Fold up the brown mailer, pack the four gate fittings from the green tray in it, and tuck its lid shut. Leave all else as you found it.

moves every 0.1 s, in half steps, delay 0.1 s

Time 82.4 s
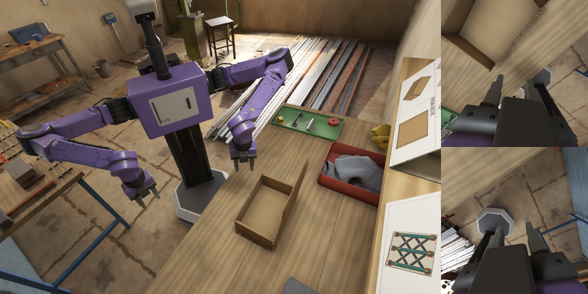C545 R421664344501600500424501435047e337598371 L510665378500600500400500498047e549592448

B539503571
B536502565
B530502556
B524501546
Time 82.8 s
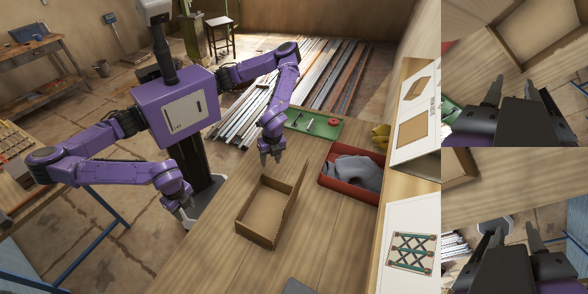C545 R452665333501600500438500422047e368598341 L532665382500600500402500480047e559592460

R495498504 B518501534
L496496502 B511501520
R494498500
R494498500500502500500 L494498498
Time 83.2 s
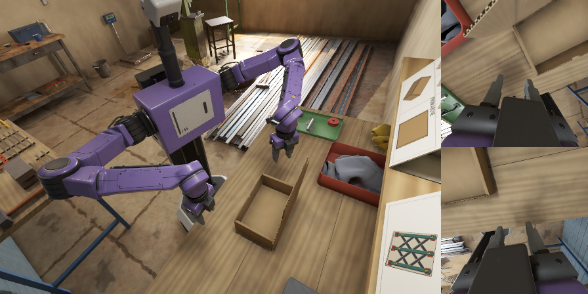C545 R470665329500600500447500415047e386598328 L545665387500600500405500469047e562592468

R494498500 L496498499
hold
hold
hold
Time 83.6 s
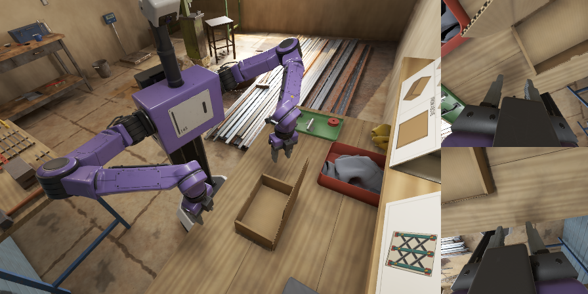C545 R469664329500600500446500416047e386598328 L544665387500600500405500469047e562592467

hold
hold
B500500500 E504504
E520523
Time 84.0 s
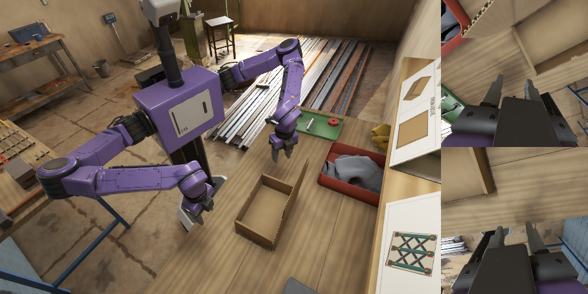C545 R469664329500600500446500416047e386598328 L544665387500600500405500469047e562592467

E544550
E563572
E565574
E547553
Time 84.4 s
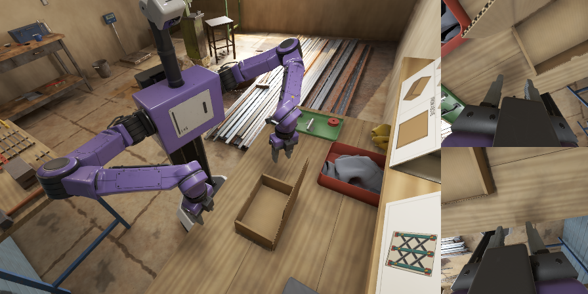C545 R469664329500600500446500416047e386598328 L544665387500600500405500469047e562592467

hold
hold
hold
hold
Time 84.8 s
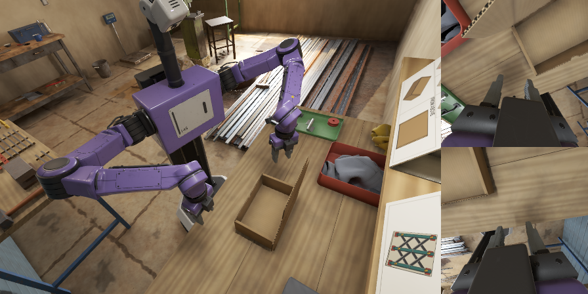C545 R469664329500600500446500416047e386598328 L544665387500600500405500469047e562592467

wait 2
R526510474500488500484 L538506538500500500503
R553522449500474500468 L576510573500500500506
R576532429500464500500 L606514604e514542621
R585534424498460501485 L617516613500500500504e508556627
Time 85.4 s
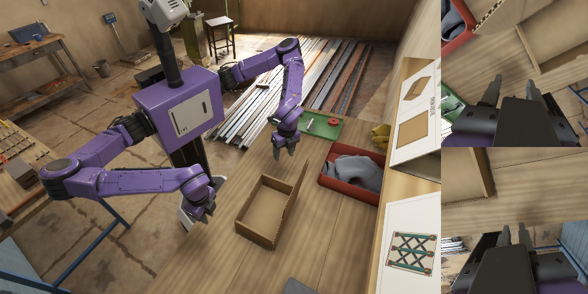C545 R471665327500600500449501414020e389598327 L547665389500600500405500469053e563594473

R585534421497460499500 L619518617
R579532423499462498500e587536493 L617518618502502499503
R557524444499472498500 L617516618
L617516618502500499504
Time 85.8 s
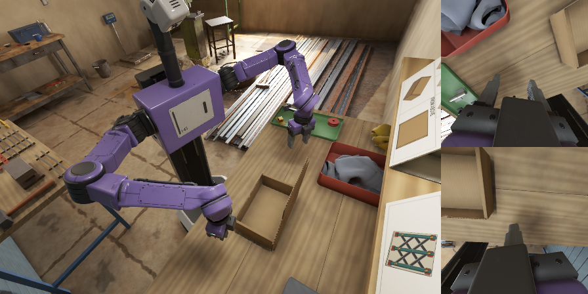C545 R486671313499600501471500404000e404602325 L568668410500600499405500470060e564603493

L619516617
L619516620502500499503
L619516620
L619516620502502499503
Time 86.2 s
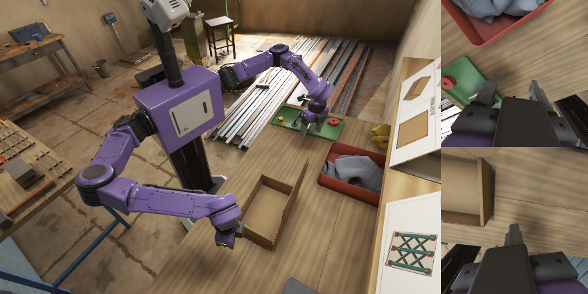C545 R490673310500600500478500402000e408605325 L587671429500600499405500470067e560611508

L620518619
L619518617502500499503
L619520617
L617524618
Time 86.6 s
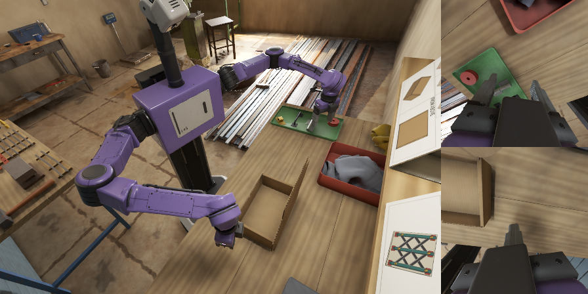C545 R490673309500600500478500403000e408605325 L607674448500600499404499471073e556616515

L616534616
L613546611
L605550602
L593548590501500497503
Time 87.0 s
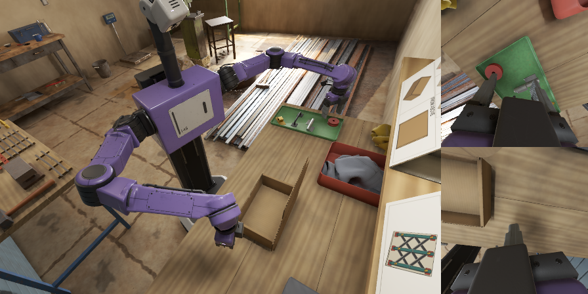C545 R490673309500600500478500403000e408605325 L626679466499600500404499470073e557616514

L571536569
R499500498 L550524547
L529512524
L516504511
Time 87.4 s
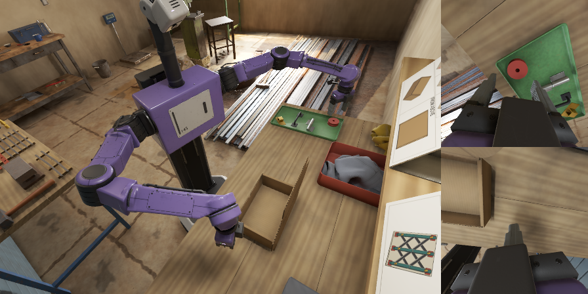C545 R490673309500600500478500403000e408605325 L638686479499600499405499470076e561614506

L508502505
hold
hold
hold
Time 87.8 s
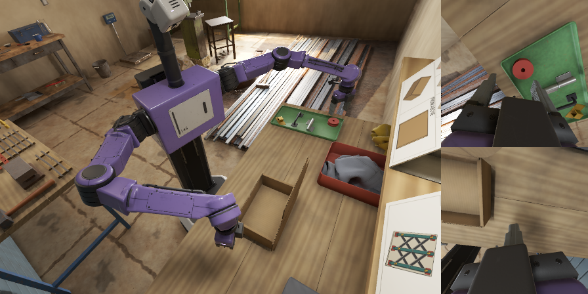C545 R490673309500600500478500403000e408605325 L640687480500600500404500470076e562614504

L486524485500508500496
L473548472500516500494
L470562471500516500500
L477560479500512500500e502516503
L488554488
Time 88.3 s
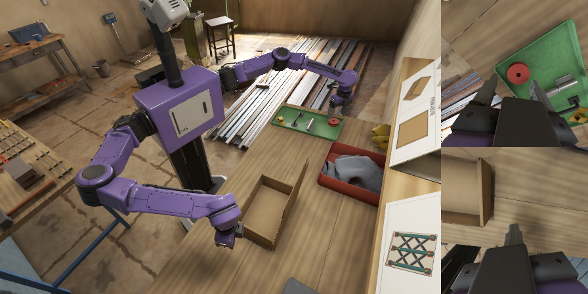C545 R490673309500600500478500403000e408605325 L637693477500600500403500476070e561615505

L494546494
L499532498
L500518500500502500497
hold
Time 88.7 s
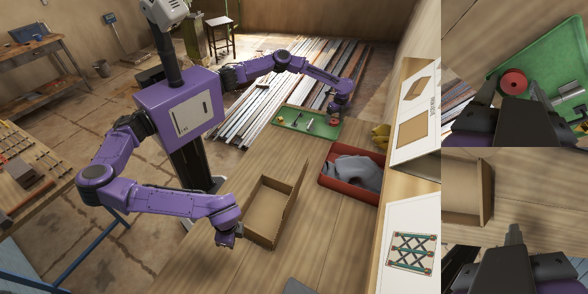C545 R490673309500600500478500403000e408605325 L636701476500600500402500479070e562617504

L498502501500500500460
L498502501500500500460
L498502501500500500490
L500502500500500500490
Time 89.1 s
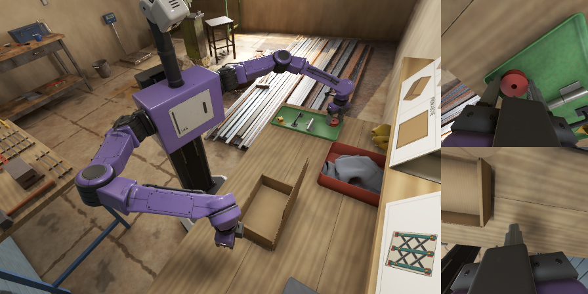C545 R490673309500600500478500403000e408605325 L636702476500600500402500479055e562617503

L500500500500500500490
L500488500
L500470500
L500436500
L499410498
L497420499
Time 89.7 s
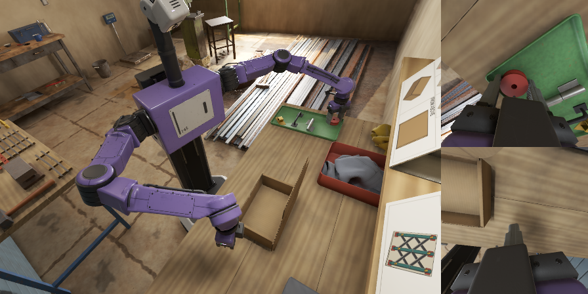C545 R490673309500600500478500403000e408605325 L636700476500600500402500479055e562617505

hold
R500500500
L502494499
hold
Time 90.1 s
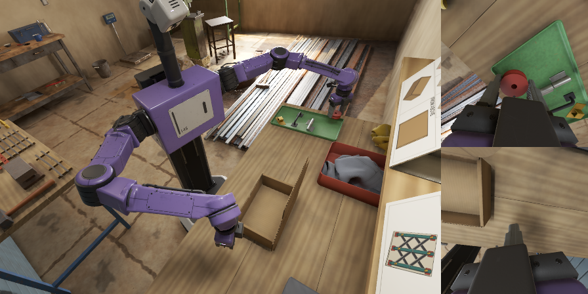C545 R490673309500600500478500403000e408605325 L636689476500600500402500479055e560615508

hold
L468462471
L438432442
L410418412
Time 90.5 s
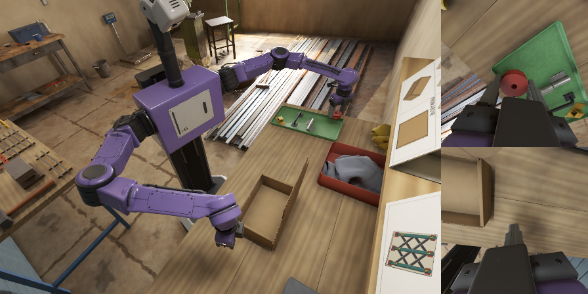C545 R490673309500600500478500403000e408605325 L635688475500600500402500479055e560615508

L395428398
L385452390
L382474385
L378488383
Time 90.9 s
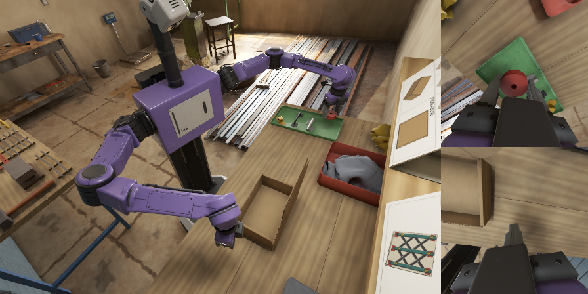C545 R490673309500600500478500403000e408605325 L619676460501600500402501479055e556617515

L377494381
L375496382
L375496382e522474460
L374496383
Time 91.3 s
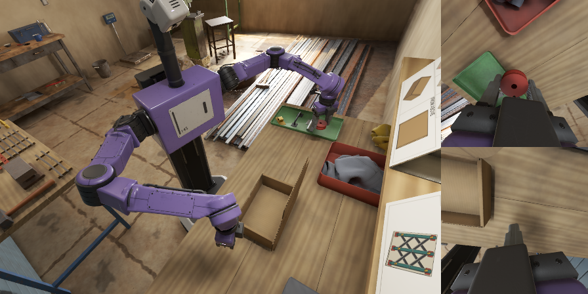C545 R490673309500600500478500403000e408605325 L603675443501600500402501479055e557615513

L374496380
L374496380498498501500
L374498380
L374498383e522450395
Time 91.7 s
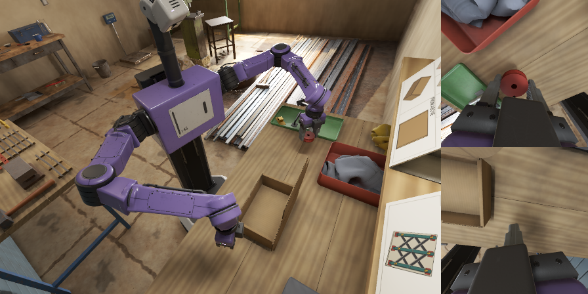C545 R490673309500600500478500403000e408604325 L580675421500600501402500479055e562609502

L374498383e516454382
L375496382e508456373
L376498379e498460360
L383498372e487466350
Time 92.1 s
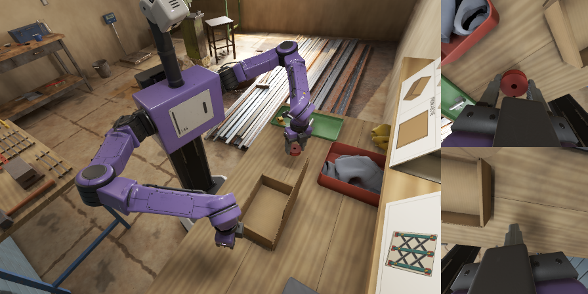C545 R490673309500600500478500403000e408604325 L560675402500600501402501478055e565600484

L390500368e475474346
L398500361e463484344
L403502358e450496343
L405502354e440506349
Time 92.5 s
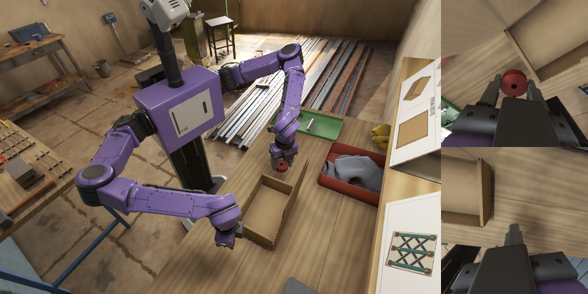C545 R490673309500600500478500403000e408604325 L543675381500600501402500478055e562595459

L405502354e427512355
L407508357e418524363
L413518366e411536371
L431550397e427552401
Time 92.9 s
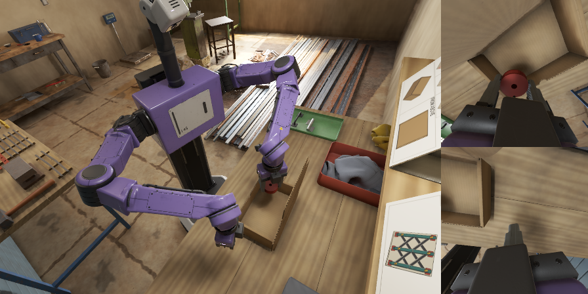C545 R490673309500600500478500403000e408604325 L528676358500600501402500478055e551597434

L454582432e448560431
L477604467e471566457
L490608487e484562474
L495594496e491552485
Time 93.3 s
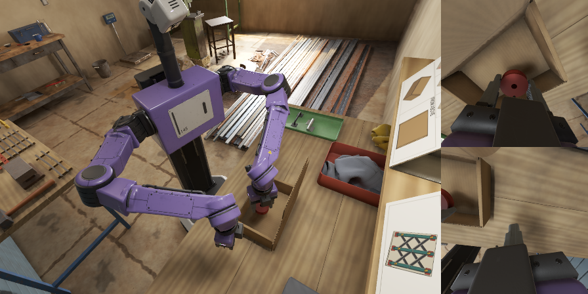C545 R490673309500600500478500403000e408605325 L519687344500600501402500478055e541606421

L497574499e493542488
L497548499
L500528500
hold
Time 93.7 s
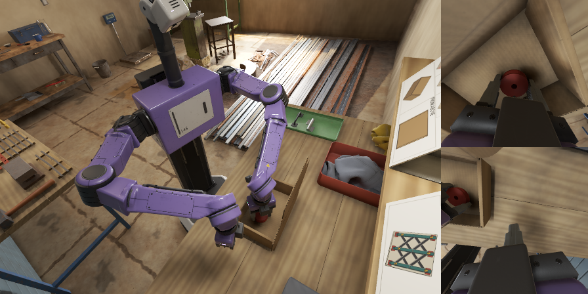C545 R490673309500600500478500403000e408604325 L518700344500600500402500479055e539614418

hold
hold
L500502500500500500510
L500500500
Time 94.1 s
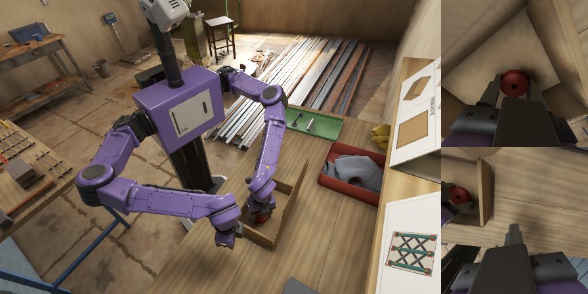C545 R490673309500600500478500403000e408605325 L518702343500600500402500478055e539615418

L500498500
L500486500
L500442500
L502392503e514442519
